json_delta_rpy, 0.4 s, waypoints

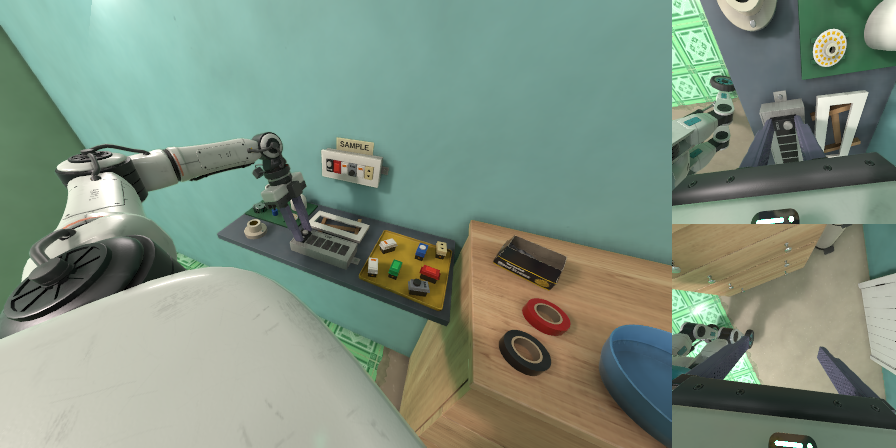R 307 -523 1064, 0 0 -100, 0 -100 0, 128. L 351 541 909, 14 -27 -95, 88 47 0, 39. Base. Head 53 38. Camera 122 69 1342, 47 63 -62, 80 -60 0

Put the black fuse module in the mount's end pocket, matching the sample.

{"right": {"position": {"x": -0.1, "y": 0.1, "z": 0.1}}, "left": {"position": {"x": -0.1, "y": 0.0, "z": 1.7}, "grip": 0.42}, "base": {"forward": -0.1, "left": 0.0, "turn_left": 0.0}, "head": {"pan": -0.1, "tilt": 0.0}}
